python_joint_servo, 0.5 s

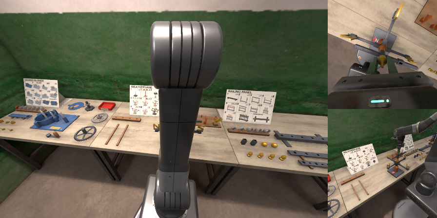R joints -6 14 97 0 69 156, 440 -23 291, 0 0 -100, 51 -86 0, 26. Torso joints 421. Base. Head 7 38. Camera -83 11 736, 79 10 -61, 12 -99 0
arm.servo_j([-0.110, 0.247, 1.693, 0.002, 1.202, 2.720])
arm.gripper.move(0.026)
torso.move(0.421)
base.move(0.000, 0.000, 0.000)
head.move(0.124, 0.655)

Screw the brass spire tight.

arm.servo_j([-0.114, 0.251, 1.689, -0.008, 1.211, 2.896])
arm.gripper.move(0.038)
head.move(0.122, 0.656)
